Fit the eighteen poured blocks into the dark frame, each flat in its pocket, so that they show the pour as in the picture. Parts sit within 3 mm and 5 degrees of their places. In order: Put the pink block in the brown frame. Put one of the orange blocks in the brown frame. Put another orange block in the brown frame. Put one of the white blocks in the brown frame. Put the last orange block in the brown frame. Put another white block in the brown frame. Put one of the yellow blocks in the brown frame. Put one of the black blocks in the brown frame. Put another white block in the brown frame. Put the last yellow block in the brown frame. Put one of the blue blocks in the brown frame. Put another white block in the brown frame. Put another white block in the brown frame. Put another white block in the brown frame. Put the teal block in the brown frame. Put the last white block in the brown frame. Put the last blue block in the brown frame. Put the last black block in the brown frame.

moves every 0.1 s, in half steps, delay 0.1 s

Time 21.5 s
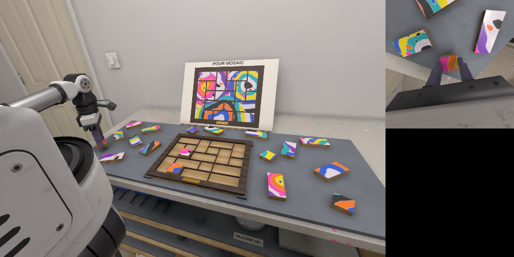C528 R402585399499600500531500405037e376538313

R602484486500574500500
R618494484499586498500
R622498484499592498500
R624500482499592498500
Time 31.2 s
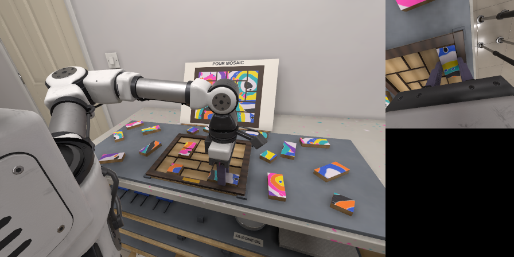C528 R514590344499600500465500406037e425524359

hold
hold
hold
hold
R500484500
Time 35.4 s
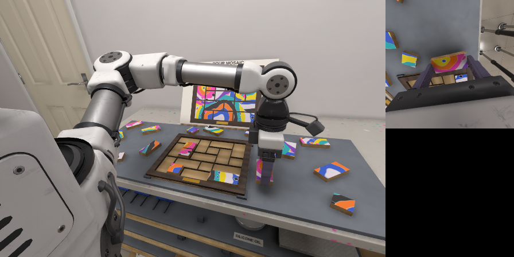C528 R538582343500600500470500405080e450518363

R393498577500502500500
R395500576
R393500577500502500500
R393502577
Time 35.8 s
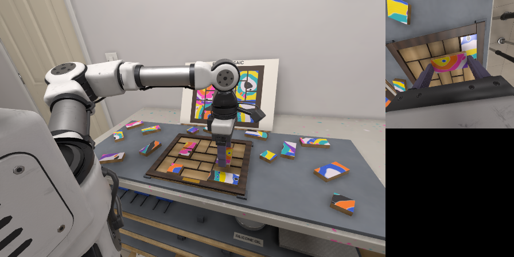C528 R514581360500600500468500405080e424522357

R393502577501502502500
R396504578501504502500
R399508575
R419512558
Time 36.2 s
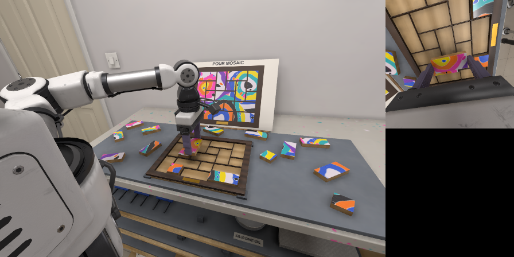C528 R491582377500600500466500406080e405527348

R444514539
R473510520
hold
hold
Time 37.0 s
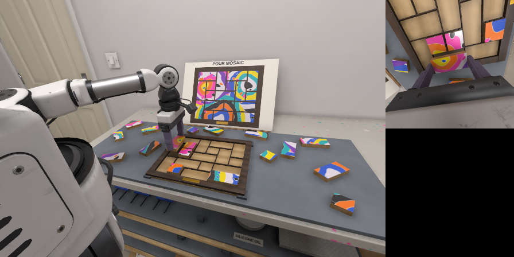C528 R478584386499600500466500406080e398530343

R502522499
R500520500
R500514500
R500510500500500500511
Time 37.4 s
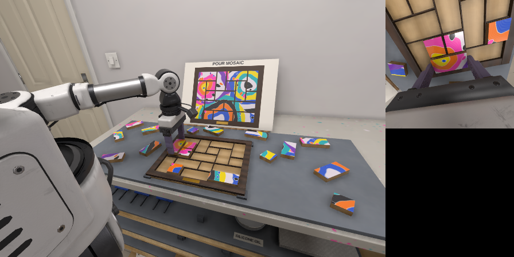C528 R478589386499600501465500406080e398532343

R500506500
hold
hold
hold
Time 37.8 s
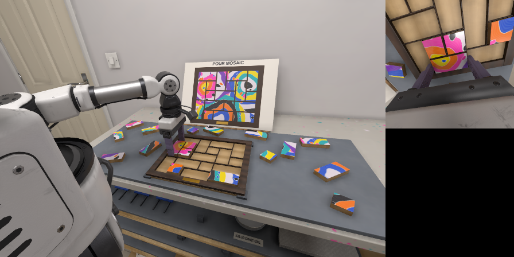C528 R478590386499600501465500406081e398532344

hold
hold
hold
R500484500
R497468502
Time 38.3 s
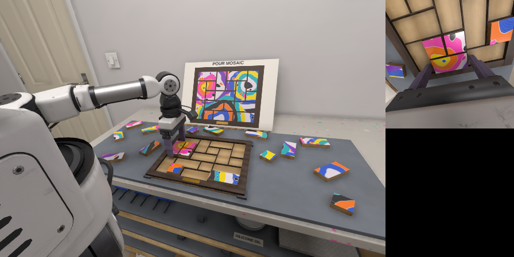C528 R478589386499600500465500406091e398532343

R483468518500506500500
R465476536500512500500
R441486561500520500500
R421494584500528500500
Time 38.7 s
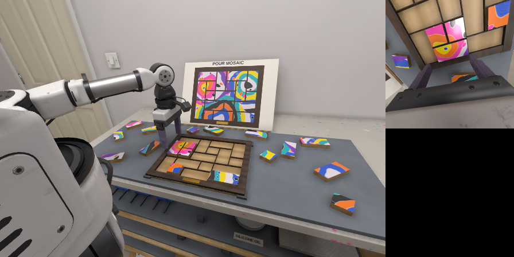C528 R470583394499600500457500410091e397531342

R410498594500532500500
R408502594500532500500
R408502594500532500500
R407502597501532502500
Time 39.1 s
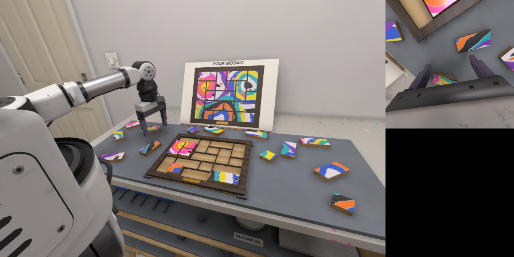C528 R453583412500600500439500421091e396534342

R407502597503532500500
R409506595502532499500
R409510595500532500500
R414512592501530502500
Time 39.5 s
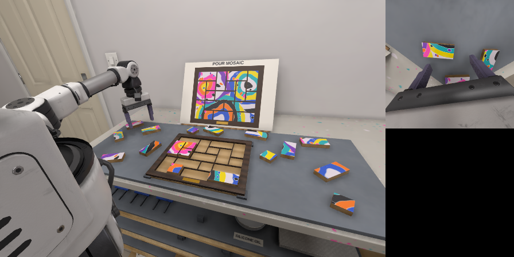C528 R430583435501600499420500440091e404537350

R434516572504524502500
R456518548504516502500
R478512524501508502500
hold
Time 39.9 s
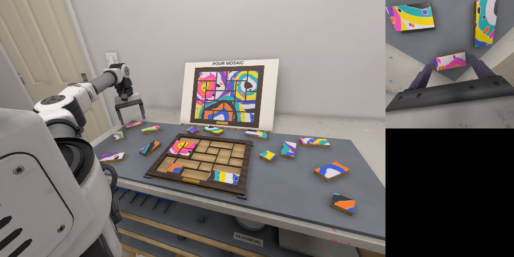C528 R419586446501600500413500451091e414539356

hold
hold
R501510502
R501520502
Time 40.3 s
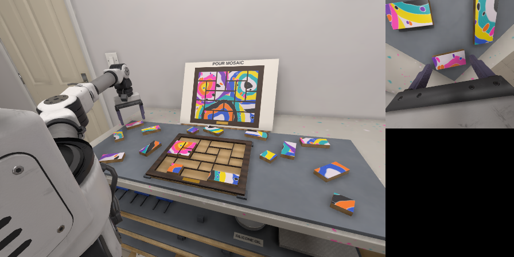C528 R420587446500600500413500451091e414539356

R503522500
R500514500
R500508500
hold
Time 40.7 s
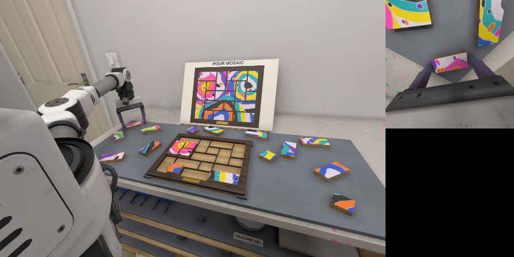C528 R420590446500600500413500451091e413541356

hold
R500500500500500500485
hold
hold
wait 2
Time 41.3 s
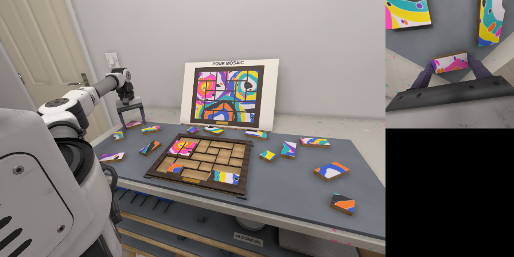C528 R420590446500600500413500451081e413541356

hold
hold
R500500500500500500494
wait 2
R500482500
R502464499500498500490
R513460490501486502500
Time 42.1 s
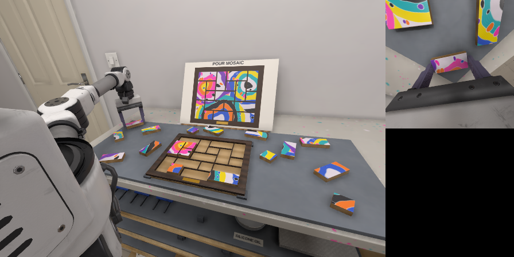C528 R420587446500600500413500451080e413539356

R532468479501470502500
R556478461500448500500
R579484446499426498500
R591492437497414500500
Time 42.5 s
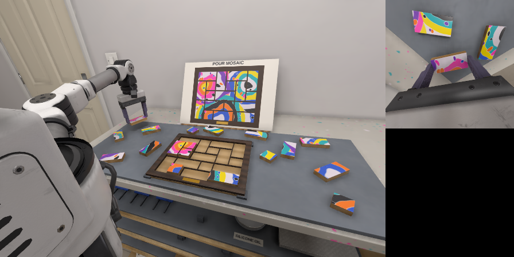C528 R429582440499600501431500427080e409536353

R595498434497408500500
R595500434498408501500
R597498433500408500500
R597498433500408500500
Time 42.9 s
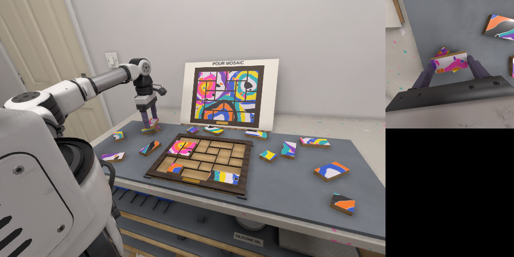C528 R450581426499600500492500400080e404534349

R598498434499406498500e507488502
R598500434499406498500e514488509
R598500434498408501500
R594504435498412501500
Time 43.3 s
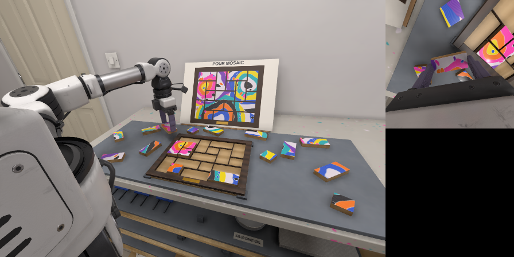C528 R471582411499600500559500419080e405530349

R586508441500418500500
R565510457500436500500
R541512472499460498500
R520508487499480498500
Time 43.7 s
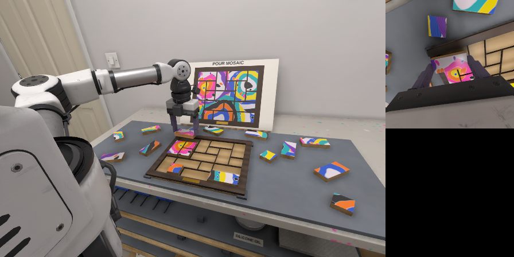C528 R487583400499600500592501460080e411525352

hold
R500500500
hold
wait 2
R498510501
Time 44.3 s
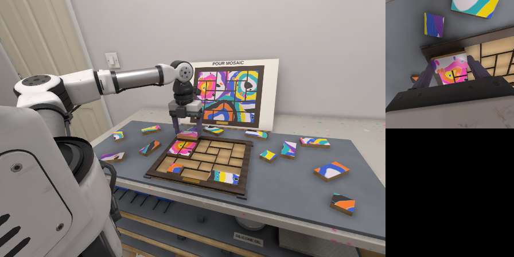C528 R488584399500600499594500465080e411525352

R498518501
R500522500
R500520500
R501514502
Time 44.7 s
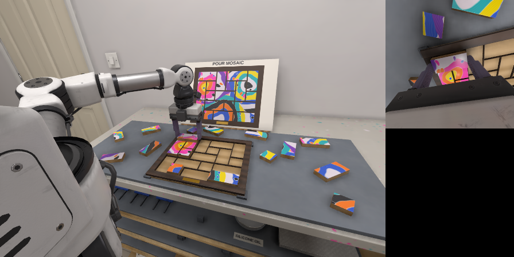C528 R488588399500600499594500465080e411527352

R501510502500498500511
hold
hold
hold
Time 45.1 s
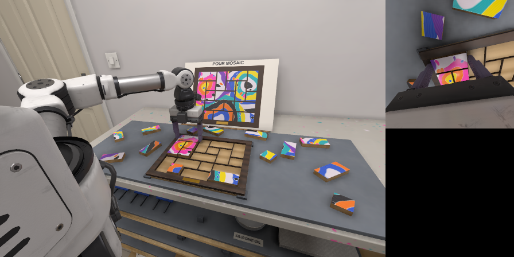C528 R488590400500600499594500466091e411528353

hold
hold
R498484501
R497468502500502500460
R484468512500510500460
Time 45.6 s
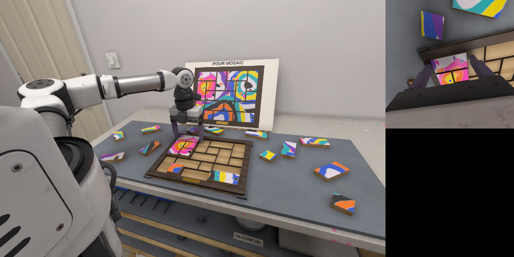C528 R488589400500600499594500466091e411527353

R466476525500520500460
R437486547500536500460
R413492565500552500500
R399498575500560500500
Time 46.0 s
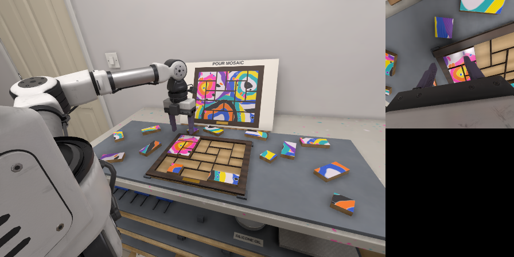C528 R481583405499600499587500451059e409527351

R396502578502562499500
R397508576502560499500
R404512572500556500500
R428516554500544500500
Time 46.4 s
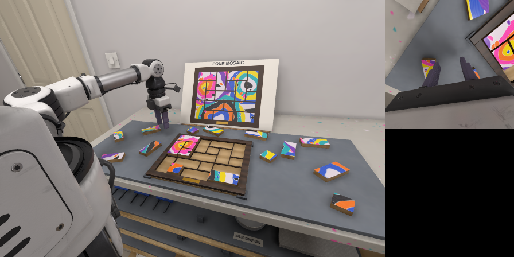C528 R458583422500600500558500418048e405532349

R455518533500528500500
R479512516501514502500
hold
hold
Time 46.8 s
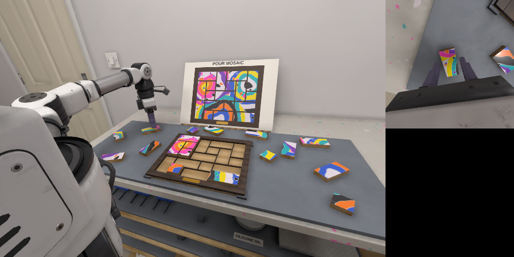C528 R447586430499600499537500407048e406535350

hold
R501512502500498500500
R501522502
R500522500
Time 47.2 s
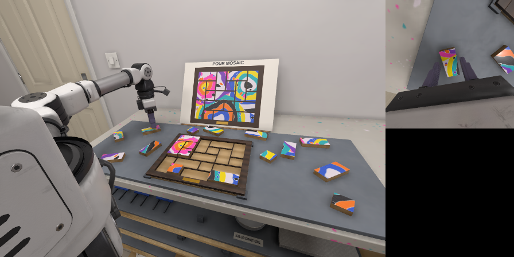C528 R447587430499600500537500407048e406535351

R500516500
R500508500
hold
R502500499502500499485
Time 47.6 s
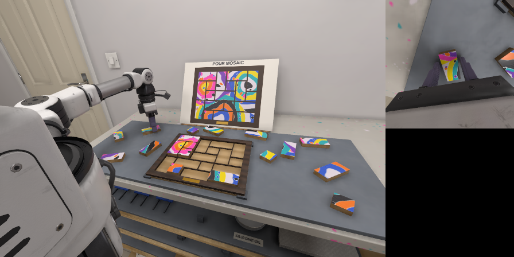C528 R447591430499600499538500407048e405537351

hold
R500500500
hold
hold
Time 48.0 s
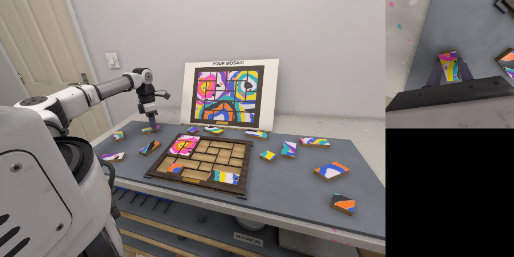C528 R447591430500600500538500407038e405537350

hold
R500482500500500500494
R500464497500498500490
R507460482500492500500
R516468461498484501500
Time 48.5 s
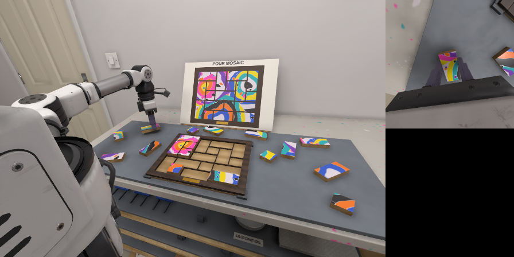C528 R447587430500600500538500408037e405535350

R529478428498472501500
R539486399500462500500
R544492382500456500500
R548496377497452500500
